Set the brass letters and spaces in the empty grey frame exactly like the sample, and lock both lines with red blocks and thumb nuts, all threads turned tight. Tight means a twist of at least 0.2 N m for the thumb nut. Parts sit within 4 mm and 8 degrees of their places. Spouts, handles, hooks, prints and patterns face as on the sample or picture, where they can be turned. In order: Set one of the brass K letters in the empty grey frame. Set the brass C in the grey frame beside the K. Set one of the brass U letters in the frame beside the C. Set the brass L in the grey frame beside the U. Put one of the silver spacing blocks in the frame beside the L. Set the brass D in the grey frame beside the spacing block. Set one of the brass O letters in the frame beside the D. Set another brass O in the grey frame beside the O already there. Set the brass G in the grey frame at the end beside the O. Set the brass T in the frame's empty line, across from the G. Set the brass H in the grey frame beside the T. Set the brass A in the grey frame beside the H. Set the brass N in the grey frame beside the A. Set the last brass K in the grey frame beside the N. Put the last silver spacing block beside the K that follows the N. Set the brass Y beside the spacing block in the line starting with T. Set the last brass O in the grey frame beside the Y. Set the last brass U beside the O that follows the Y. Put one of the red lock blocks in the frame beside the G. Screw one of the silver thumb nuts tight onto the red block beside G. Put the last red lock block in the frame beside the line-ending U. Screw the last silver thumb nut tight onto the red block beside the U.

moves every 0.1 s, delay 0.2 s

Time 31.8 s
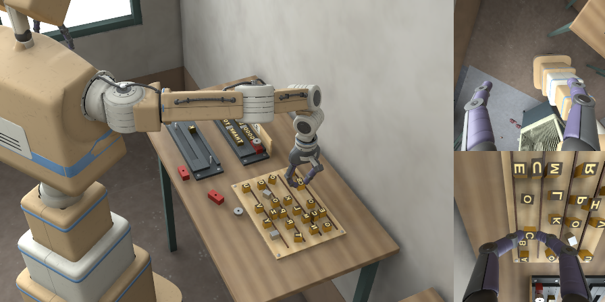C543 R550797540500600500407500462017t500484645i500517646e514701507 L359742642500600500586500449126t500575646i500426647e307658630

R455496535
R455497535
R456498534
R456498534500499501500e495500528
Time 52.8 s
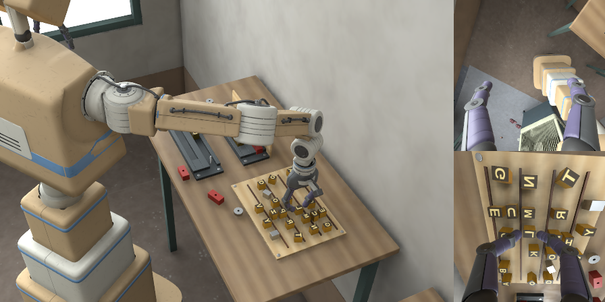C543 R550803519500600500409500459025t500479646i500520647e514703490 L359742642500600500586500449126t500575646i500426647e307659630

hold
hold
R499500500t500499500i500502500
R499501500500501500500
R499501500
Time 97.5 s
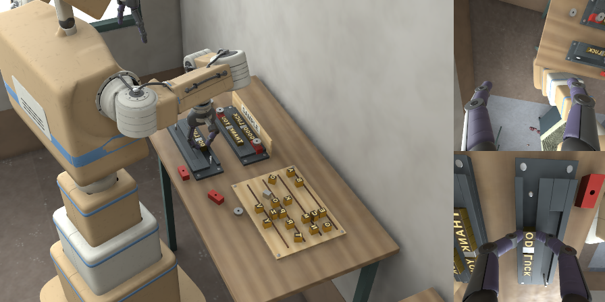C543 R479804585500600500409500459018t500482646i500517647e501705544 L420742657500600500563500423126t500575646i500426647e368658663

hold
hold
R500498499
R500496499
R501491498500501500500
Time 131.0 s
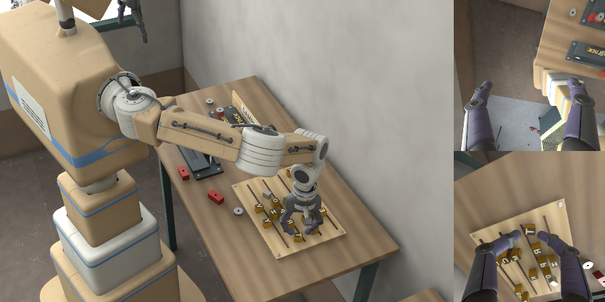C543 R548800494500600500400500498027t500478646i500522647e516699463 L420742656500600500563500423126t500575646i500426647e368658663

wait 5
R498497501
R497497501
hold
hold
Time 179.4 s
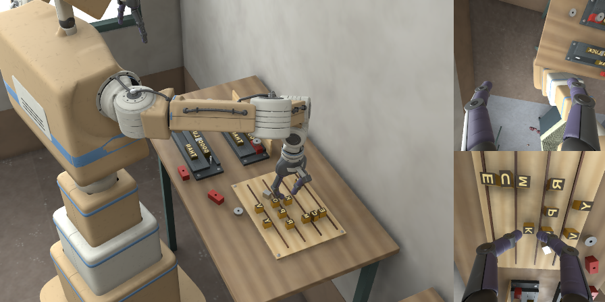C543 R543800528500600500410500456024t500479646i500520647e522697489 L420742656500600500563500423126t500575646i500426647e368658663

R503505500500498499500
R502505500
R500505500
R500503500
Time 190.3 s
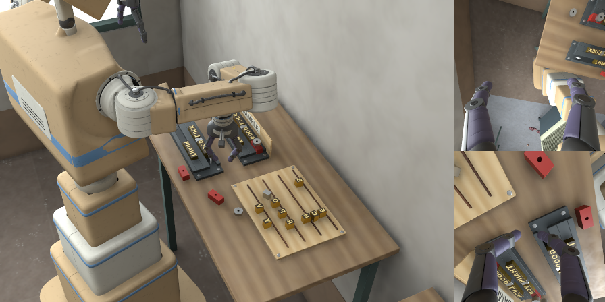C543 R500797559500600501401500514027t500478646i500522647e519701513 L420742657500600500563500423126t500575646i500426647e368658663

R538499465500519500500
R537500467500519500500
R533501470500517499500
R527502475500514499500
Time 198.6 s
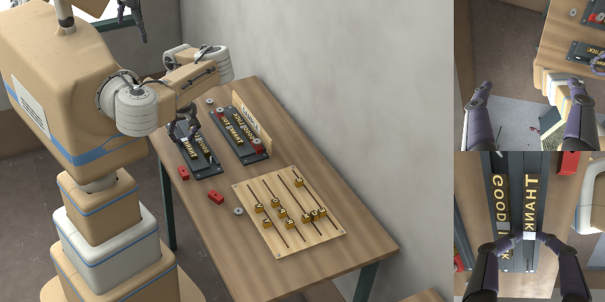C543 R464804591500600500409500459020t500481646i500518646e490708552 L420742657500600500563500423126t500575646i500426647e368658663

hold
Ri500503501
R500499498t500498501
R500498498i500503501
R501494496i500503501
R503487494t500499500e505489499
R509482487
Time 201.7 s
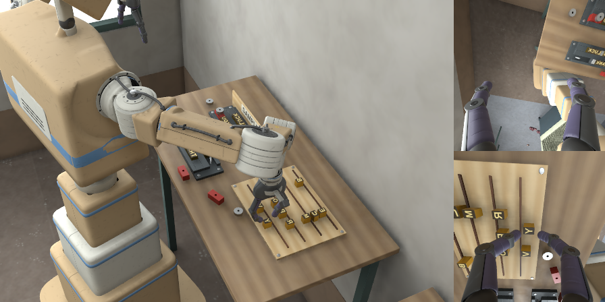C543 R527800506500600500409500459028t500477646i500522647e515699463 L420742656500600500563500423126t500575646i500426647e368658663

hold
hold
hold
R498498501
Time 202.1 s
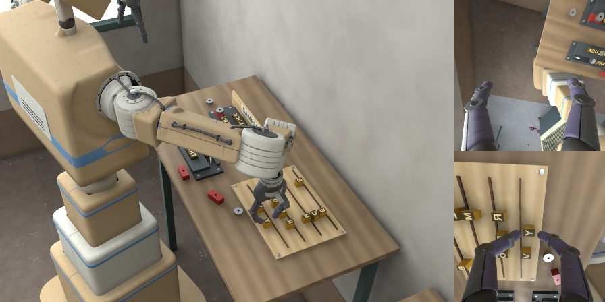C543 R528800506500600500409500459028t500477646i500522647e515699463 L420742656500600500563500423126t500575646i500426647e368658663

R497498502
hold
hold
hold
hold
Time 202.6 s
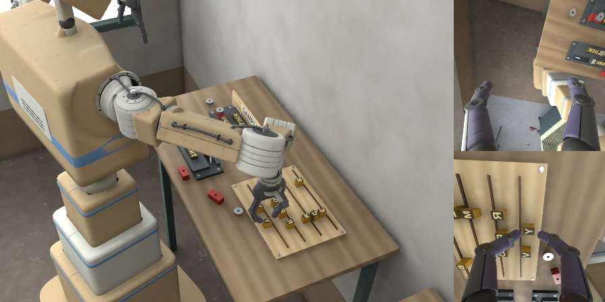C543 R527800506500600500409500459028t500477646i500522647e516699463 L420742656500600500563500423126t500575646i500426647e368658663

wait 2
R499504501500499500500
R499510501499498500500
R499510500
R500505500
R499502500
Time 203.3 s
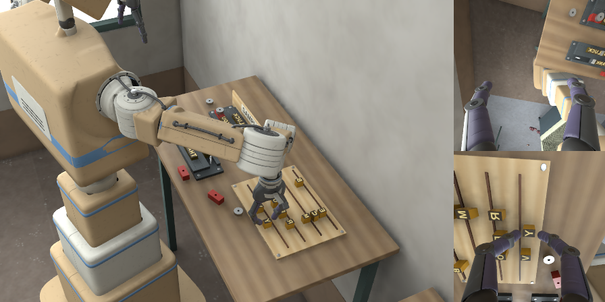C543 R527803506500600499409499458028t500477646i500522647e516701465 L420742656500600500563500423126t500575646i500426647e368658663

hold
hold
hold
Rt500505500i500495500
hold
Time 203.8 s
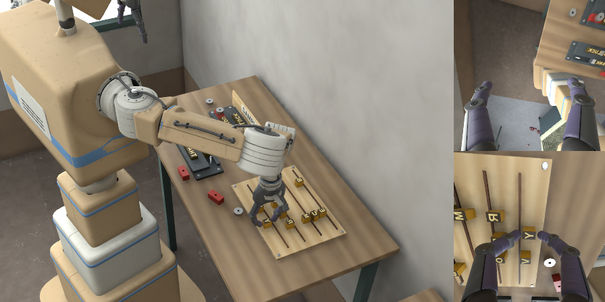C543 R527804506500600499409500458028t500477646i500522647e517701465 L420742656500600500563500423126t500575646i500426647e368658663

Rt500505500i500495500
Rt500503499i500494498
Rt500508497i500487495
Rt500513495i500480492
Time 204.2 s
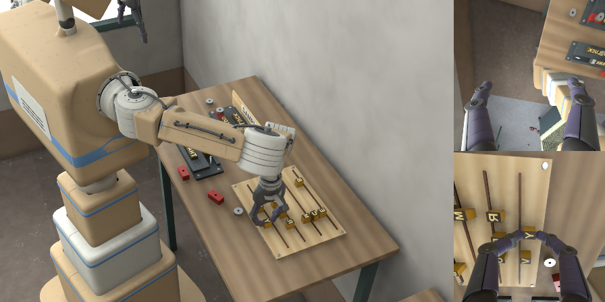C543 R527804506500600500409500458019t500482646i500518647e517701465 L420742656500600500563500423126t500575646i500426647e368658663

R499495500t500512495i500482493
R499488500t500513495i500482493
R499480500t500512495i500483493
R499473500
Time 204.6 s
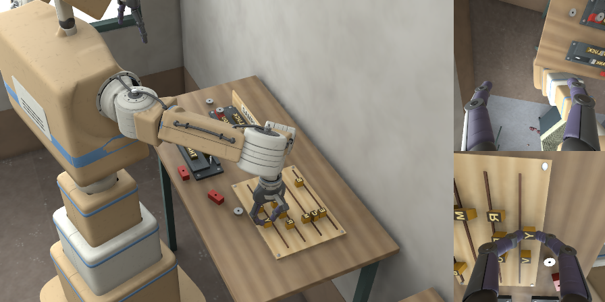C543 R527802507500600500409500458017t500483646i500516646e516700465 L420742656500600500563500423126t500575646i500426647e368658663

R499468500
R498466500t500511496i500484494
R499468500
R499474500
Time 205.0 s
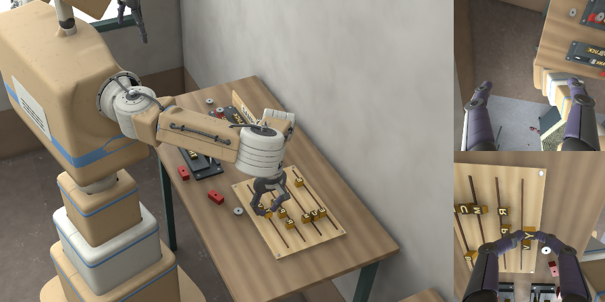C543 R527790507500600500409500458017t500483645i500516646e515696461 L420742656500600500563500423126t500575646i500426647e368658663

R499481500
R499488500
R498493500
R498497500
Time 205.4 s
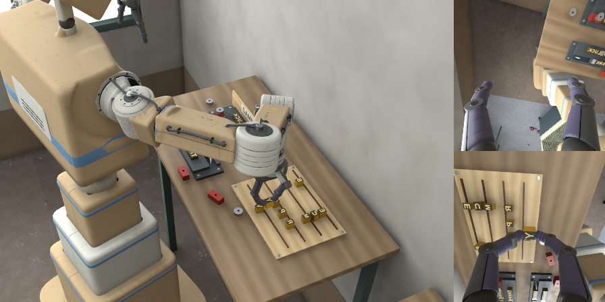C543 R527782507500600500409500458017t500483646i500516646e514693459 L420742656500600500563500423126t500575646i500426647e368658663

hold
hold
hold
B497500504
B489501518
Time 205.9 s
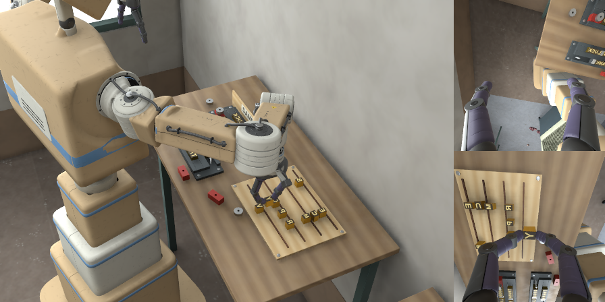C543 R527782507500600500409500458017t500483646i500516646e514693459 L420742656500600500563500423126t500575646i500426647e368658663

B478503536
B469504550
B464504559
B463503559
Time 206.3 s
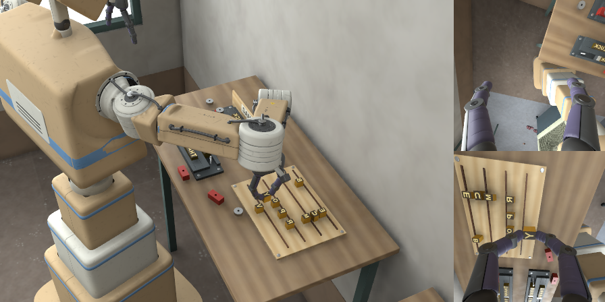C543 R523782514500600500414499449017t500483646i500516646e514693465 L403742653500600500570500429126t500575646i500426647e349658655

B466503554
B476503540
B486502523
hold
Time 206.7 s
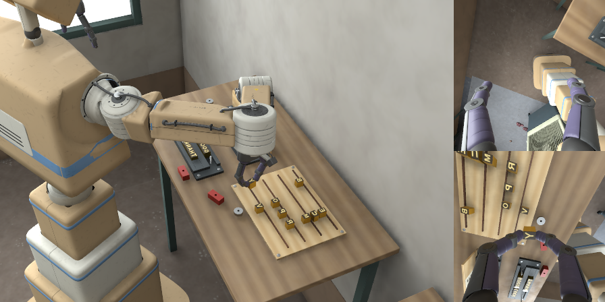C543 R514781525500600500423500437017t500483646i500516646e514693477 L374742644500600500580500441126t500575646i500426647e322658638

hold
hold
hold
hold
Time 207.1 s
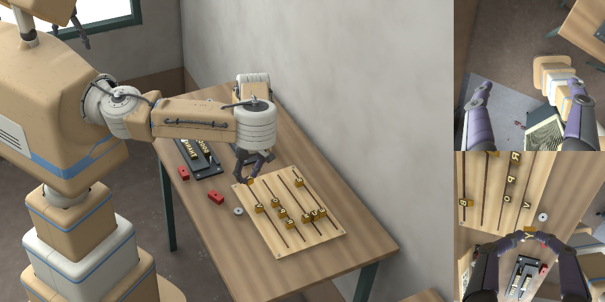C543 R515782527500600499423499436017t500483646i500516646e514693478 L373742644500600500581500442126t500575646i500426647e320658636

hold
hold
R498499501
R493501507500501500500
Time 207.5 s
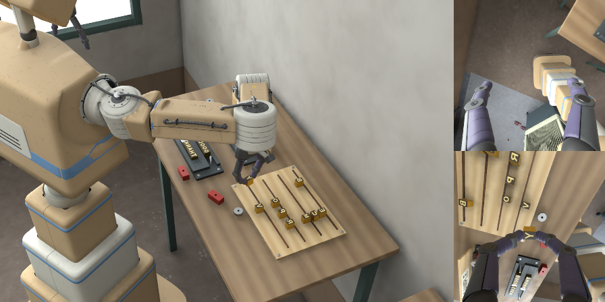C543 R514782526500600500423500436017t500483646i500516646e513693477 L372742643500600500581500442126t500575646i500426647e320658636

R488503515500502500500
R481505524500503500500
R476506532500503500500
R471507538500504500500
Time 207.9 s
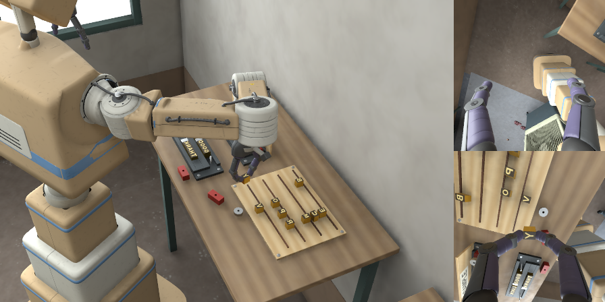C543 R510783532500600499422499438017t500483646i500516646e515693484 L373742643500600500581500442126t500575646i500426647e320658636

R468507542500505500500
R467507543501505500500e496502553
R468507543501505500500
R467507544501505500500
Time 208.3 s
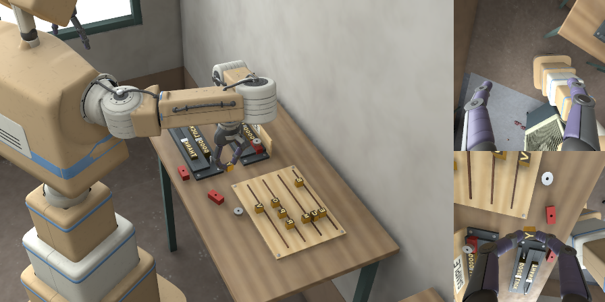C543 R497787550500600499418499443017t500483646i500516646e514695506 L373742644500600500581500441126t500575646i500426647e320658636

R467507543500504500500
R467507544501504500500
R468507543501505500500
R468507543501505500500
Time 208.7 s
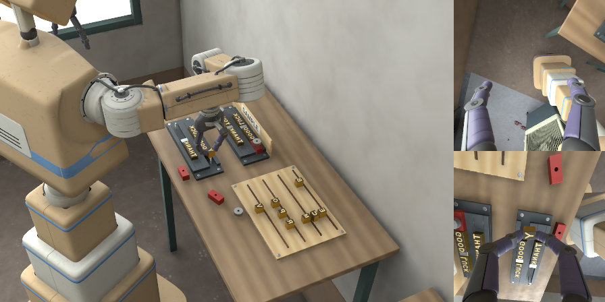C543 R483791569500600499414500449017t500483646i500516646e506698528 L372742644500600500581500442126t500575646i500426647e320658636

R469507542501505500500
R471507539501504500500
R473507537501504499500
R478507529501503499500
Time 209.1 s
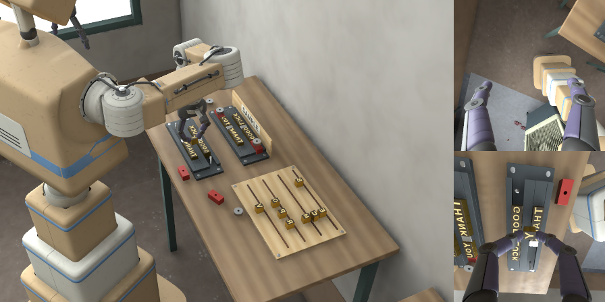C543 R469795587500600499411499455017t500483646i500516646e493702545 L372742644500600500581500442126t500575646i500426647e320658636

R484507520501502500500
R492507510
R498506502501501500500
R501503499
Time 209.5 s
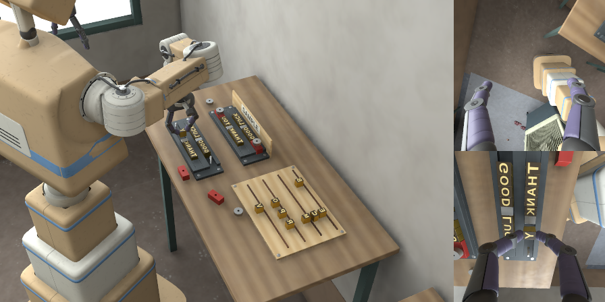C543 R462799597500600499409500458017t500483646i500516646e482706553 L372742644500600500581500442126t500575646i500426647e320658636

hold
hold
hold
hold
hold
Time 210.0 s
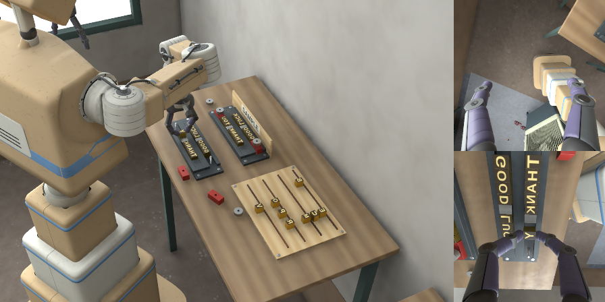C543 R462800597500600500409500459017t500483646i500516646e482706553 L372742644500600500581500442126t500575646i500426647e320658636

R501498497
hold
hold
R500499498
hold
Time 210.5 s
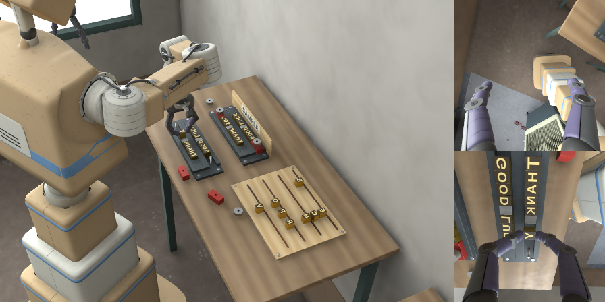C543 R462800597500600500409500459017t500483646i500516646e483706553 L372742644500600500581500442126t500575646i500426647e320658636

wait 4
R500500497500499500500
R501502495e500499501
R501504495500499500500
R500504497
hold
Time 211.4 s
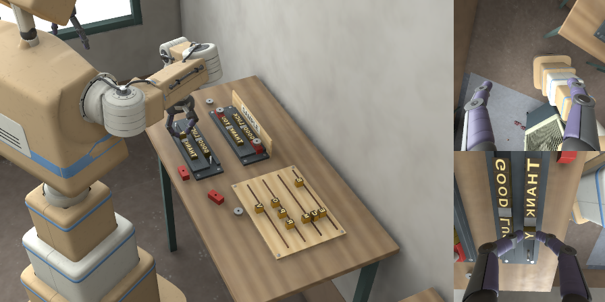C543 R462801596500600500409500458017t500483646i500516646e483706553 L372742644500600500581500442126t500575646i500426647e320658636

hold
hold
R501501497
R501503496
R501503497
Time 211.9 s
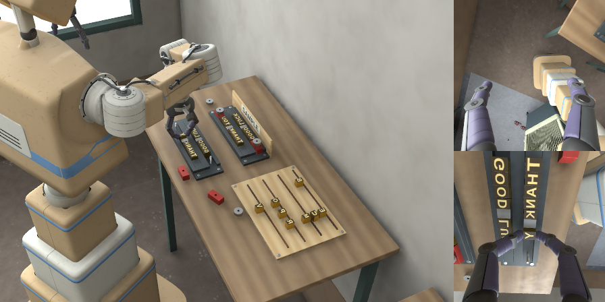C543 R462802596500600500409500458017t500483646i500516646e483707553 L372742644500600500581500442126t500575646i500426647e320658636

R500502498
R500500498
hold
hold
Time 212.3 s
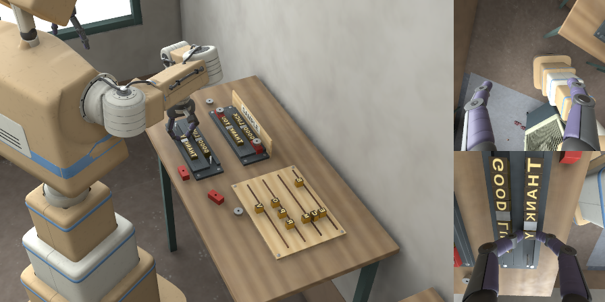C543 R463804595500600500409500458017t500483646i500516646e483708553 L372742644500600500581500442126t500575646i500426647e320658636

Rt500505498i500492497
Rt500499500i500499500
Rt500498500i500502500
Rt500496500i500504500
hold
Rt500498500
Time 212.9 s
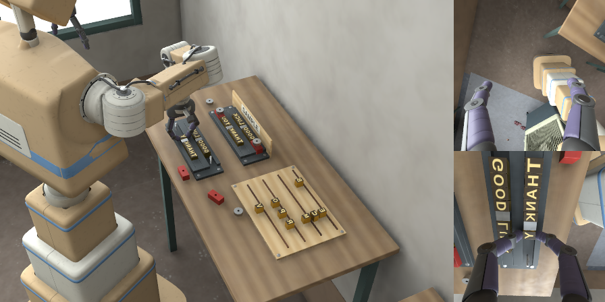C543 R463804595500600500409500458020t500481646i500518646e483708553 L372742644500600500581500442126t500575646i500426647e320658636

Ri500502500
Rt500499500i500502500
hold
R500498498
R500494498i500502501
R502487497
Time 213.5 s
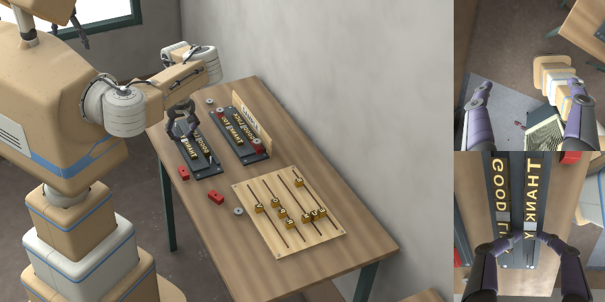C543 R463804595500600500409500458026t500478645i500521646e483708553 L372742644500600500581500442126t500575646i500426647e320658636

R508484491i500501500
R518487481
R528491471
R534494466
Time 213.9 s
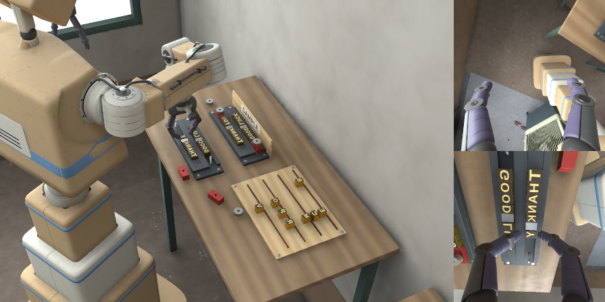C543 R466799591500600500409500458027t500478645i500522646e488704549 L372742644500600500581500442126t500575646i500426647e320658636

R536496464
R535498463t500499501
R535498463
R535499463e521494464
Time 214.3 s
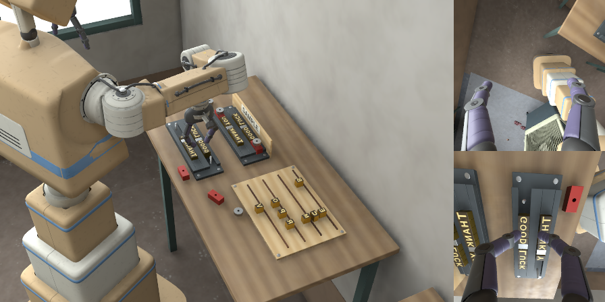C543 R481797577500600500409500458028t500478646i500522646e502702534 L372742644500600500581500442126t500575646i500426647e320658636

R535499464e518494463
R535498465500501500500e515494465
R535499464e513497464
R536499463e511497464
